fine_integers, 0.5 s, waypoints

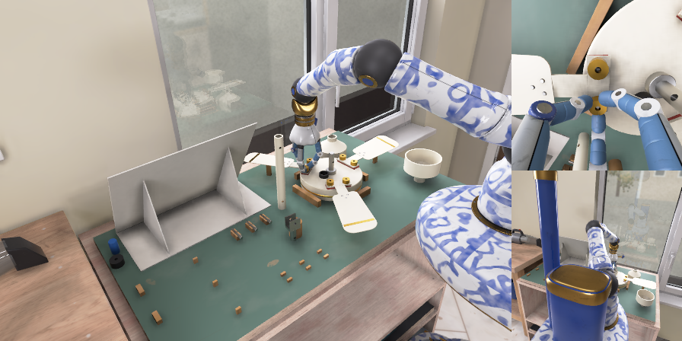R 613 101 100, 0 1 -100, -100 0 0, 14, tips 0 -14 145, 16 2 145, -12 10 146. Base. Camera -175 802 733, 72 -47 -52, -58 -81 -8
61261,10118,9960,-22196,22148,138,1434,0,-1397,14507,1573,244,14506,-1212,986,14560,0,0,0

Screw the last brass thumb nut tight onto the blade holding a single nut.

61237,10179,9941,-22166,22191,135,2218,0,-1887,14552,1978,559,14548,-1648,1191,14577,4,13,1
